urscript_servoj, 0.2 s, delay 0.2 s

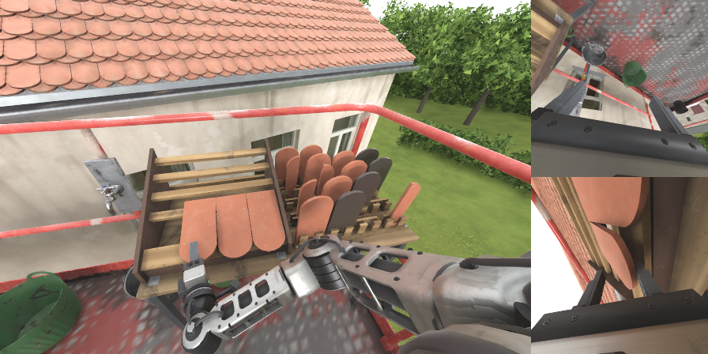R joints 43 3 -104 81 -37 -87 20, 454 63 96, 98 5 -18, -18 3 -98, 52. L joints 12 109 6 120 94 -88 49, 366 425 401, 29 25 -93, -36 92 14, 110. Torso joints 473. Base. Head -21 37. Camera 122 -30 592, 74 -28 -61, -35 -94 0
servoj([0.7473, 0.0465, -1.8201, 1.4213, -0.6492, -1.5171, 0.3462]) # right
rq_move(135) # right
servoj([0.2031, 1.8990, 0.1030, 2.0983, 1.6415, -1.5372, 0.8624]) # left
rq_move(0) # left
set_torso([0.473])
set_base([0.000, 0.000, 0.0000])
set_head([-0.3586, 0.6508])

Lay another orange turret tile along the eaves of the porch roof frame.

servoj([0.7224, 0.1166, -1.7016, 1.6773, -0.4173, -1.5612, 0.2044]) # right
servoj([0.1998, 1.9001, 0.1049, 2.0983, 1.6418, -1.5359, 0.8633]) # left
